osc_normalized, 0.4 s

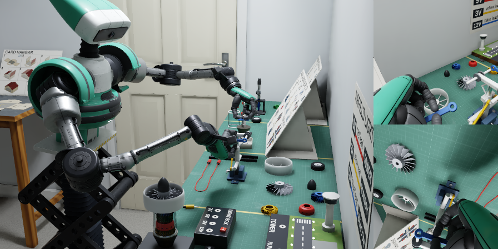R 563 -39 150, 38 92 8, -4 10 -99, 0, tips 17 36 106, 19 55 109, 6 46 62, -10 43 56, -22 42 51. L 562 144 158, 0 -51 -86, -96 23 -14, 0, tips 18 -36 106, 20 -55 108, 6 -45 62, -10 -43 56, -22 -42 51. Base. Camera 761 -1389 617, -25 92 -29, 97 25 -2

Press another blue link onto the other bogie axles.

[0.002, 0.008, 0.003, -0.040, 0.040, 0.007, 1.00, 0.000, 0.000, 0.000, 0.000, 0.000, 0.000, 0.000, 0.000, 0.000, 0.000, 0.000, 0.000, 0.000, 0.000, 0.000, 0.000, 0.000, 0.000, 0.000, 0.000, 0.000, 1.00, 0.000, 0.000, 0.000, 0.000, 0.000, 0.000, 0.000, 0.000, 0.000, 0.000, 0.000, 0.000, 0.000, 0.000, 0.000, 0.000, 0.000, 0.000]
